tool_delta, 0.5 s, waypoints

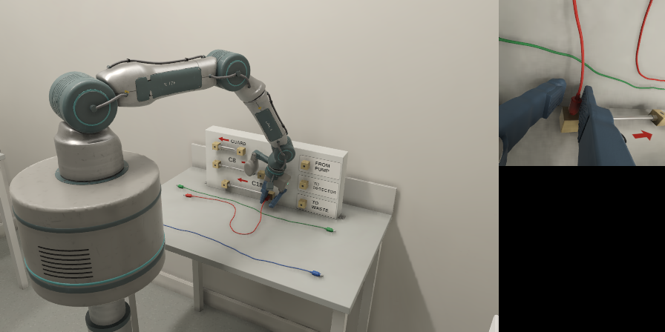R 70 781 1438, -22 94 26, -84 -31 44, 24. Base. Camera 1615, 1 41 91, 100 -2 0

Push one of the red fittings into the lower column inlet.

R526505477500500499500 B500500500
